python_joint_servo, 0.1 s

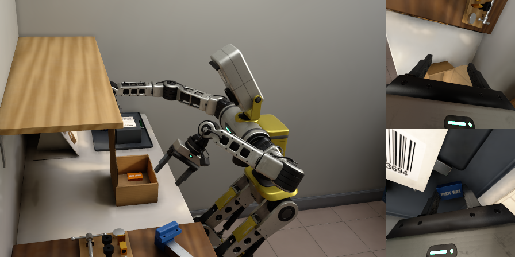R joints 98 49 -100 48 89 -84 48, 571 -486 819, 12 -13 -98, 75 66 0, 54. L joints 145 72 -116 118 91 -78 -47, 452 310 999, 62 -3 -79, 79 -2 62, 85. Torso joints 237. Base. Camera 784 1537 1779, -28 -86 -43, -96 28 7
right.servo_j([1.712, 0.851, -1.738, 0.839, 1.548, -1.468, 0.832])
right.gripper.move(0.054)
left.servo_j([2.527, 1.258, -2.025, 2.058, 1.585, -1.355, -0.819])
left.gripper.move(0.085)
torso.move(0.237)
base.move(0.000, 0.000, 0.000)

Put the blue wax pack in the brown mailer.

right.servo_j([1.732, 0.847, -1.733, 0.833, 1.545, -1.492, 0.826])
right.gripper.move(0.051)
